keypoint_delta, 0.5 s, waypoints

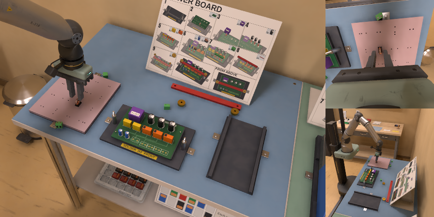R -246 712 656, -5 99 -12, -93 0 38, 21. Base. Camera 760, 4 76 65, 100 -6 0

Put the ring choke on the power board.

R497526500503499500503500499
